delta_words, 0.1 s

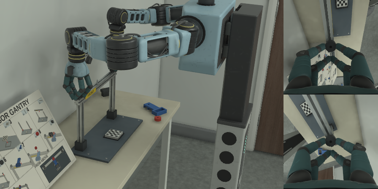R -81 676 1834, 0 100 0, -70 0 71, 20, tips 19 -18 130, 19 18 130, -19 4 131, -19 -5 130. L -207 677 1522, 0 100 0, 89 0 -46, 20, tips 20 18 130, 19 -18 130, -19 -4 130, -19 5 130. Base. Camera 924, 2 40 92, 100 -4 0

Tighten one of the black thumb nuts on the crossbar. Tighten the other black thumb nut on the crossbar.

R right 0 tipaway 0 close 15t500529485i495457466m500458460r500542461 L left 3 up 1 away 3 cw 12 close 15t499470483i500544468m500538464r500461464 B500500500
